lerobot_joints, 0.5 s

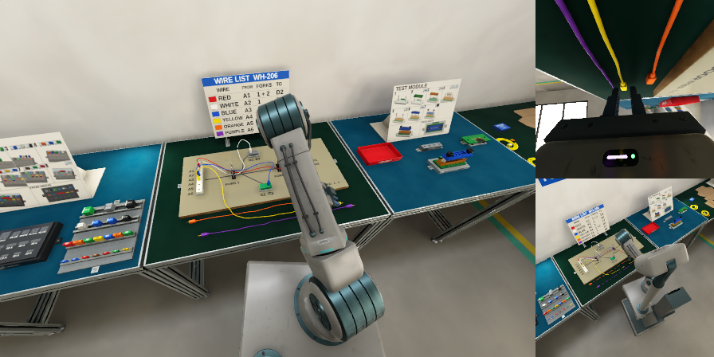R joints -27 53 -25 128 -86 29 -4, 459 -137 876, 14 -73 -67, 98 19 0, 19. Torso joints 600. Base. Camera 0 152 1605, 62 2 -78, 3 -100 0
{"j1.pos": -26.8, "j2.pos": 52.5, "j3.pos": -25.0, "j4.pos": 128.2, "j5.pos": -86.5, "j6.pos": 28.5, "j7.pos": -4.1, "grip.pos": 17, "t1.pos": 599.7, "forward.pos": 0.0, "left.pos": 0.0, "turn_left.pos": 0.0}

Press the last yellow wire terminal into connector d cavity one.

{"j1.pos": -26.0, "j2.pos": 54.2, "j3.pos": -25.6, "j4.pos": 127.6, "j5.pos": -89.2, "j6.pos": 27.6, "j7.pos": -1.6, "grip.pos": 13, "t1.pos": 599.7, "forward.pos": -0.1, "left.pos": 0.0, "turn_left.pos": 0.0}
